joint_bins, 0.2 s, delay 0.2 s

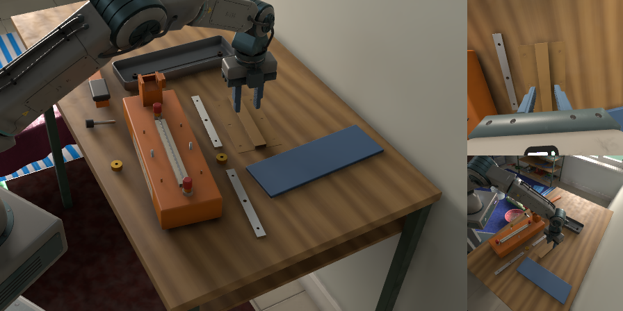R joints 35 54 26 71 -24 60 -57, 654 -240 52, 0 0 -100, 77 -64 0, 37. Torso joints 450. Base. Camera -327 -757 909, 64 36 -68, 52 -86 4

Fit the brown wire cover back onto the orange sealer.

127 131 126 130 126 123 130 86 128 128 128 128
